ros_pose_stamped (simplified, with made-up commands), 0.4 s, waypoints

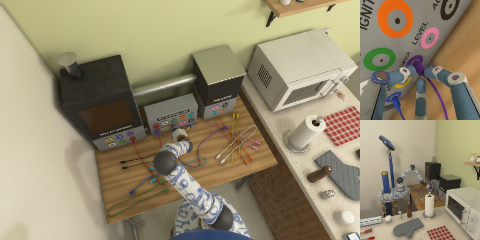R 637 12 65, 76 0 -65, -65 0 -76, 16, tips 0 -18 147, 12 10 146, -12 9 146. Base. Camera 9 180 1335, 47 -15 -87, -32 -95 -1
pose: {position: {x: 0.6373, y: 0.0115, z: 0.0653}, orientation: {x: -0.642, y: 0.641, z: -0.299, w: 0.295}}
gripper: {position: 0.0162}
thumb: {thumb_x: 0.0000, thumb_y: -0.0176, thumb_z: 0.1466}
index: {index_x: 0.0121, index_y: 0.0096, index_z: 0.1458}
middle: {middle_x: -0.0120, middle_y: 0.0092, middle_z: 0.1460}
base: {forward: 0.0000, left: 0.0000, turn_left: 0.000}

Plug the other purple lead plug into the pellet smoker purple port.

pose: {position: {x: 0.6319, y: 0.0102, z: 0.0660}, orientation: {x: -0.641, y: 0.640, z: -0.301, w: 0.297}}
gripper: {position: 0.0243}
thumb: {thumb_x: 0.0000, thumb_y: -0.0197, thumb_z: 0.1466}
index: {index_x: 0.0179, index_y: 0.0096, index_z: 0.1468}
middle: {middle_x: -0.0178, middle_y: 0.0105, middle_z: 0.1462}
base: {forward: 0.0003, left: 0.0000, turn_left: 0.000}
